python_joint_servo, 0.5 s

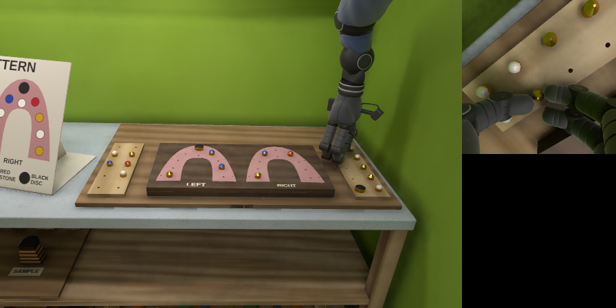R joints 82 28 -125 56 -52 13 -40, 925 -385 27, 0 0 -100, -96 27 -1, 10, tips 0 -18 158, 15 15 160, -15 15 160. Torso joints 941. Base. Camera 10 -442 484, 82 33 -47, 39 -92 4
arm.servo_j([1.426, 0.495, -2.186, 0.980, -0.910, 0.235, -0.690])
arm.gripper.move(0.010)
arm.move_thumb(0.000, -0.018, 0.158)
arm.move_index(0.015, 0.015, 0.160)
arm.move_middle(-0.015, 0.015, 0.160)
torso.move(0.941)
base.move(0.000, 0.000, 0.000)

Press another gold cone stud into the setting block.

arm.servo_j([1.426, 0.494, -2.186, 0.979, -0.909, 0.235, -0.690])
arm.gripper.move(0.006)
arm.move_thumb(0.000, -0.016, 0.158)
arm.move_index(0.015, 0.012, 0.160)
arm.move_middle(-0.015, 0.012, 0.160)
